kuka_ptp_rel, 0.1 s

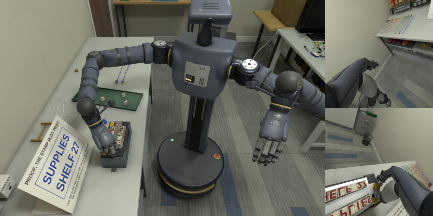R joints 93 50 -98 85 116 -55 -42, 585 -212 923, -1 -2 -100, 37 93 -2, 15, tips 14 33 124, 24 64 125, 6 62 124, -10 40 60, -21 40 54. L joints 74 73 -37 120 78 -98 40, 460 338 1114, 0 0 -100, -100 0 0, 96, tips 15 12 123, 21 -106 124, 4 -106 125, -12 -107 122, -28 -104 102. Torso joints 645. Base. Camera 998 241 1690, -66 -32 -67, -44 90 0

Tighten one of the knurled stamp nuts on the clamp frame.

R: PTP_REL {A1 2.52, A2 0.75, A3 -3.29, A4 3.68, A5 -6.96, A6 3.39, A7 13.49}
R: GRIP(0.7)
L: PTP_REL {A1 0.06, A2 0.00, A3 0.01, A4 0.05, A5 0.03, A6 -0.06, A7 0.05}
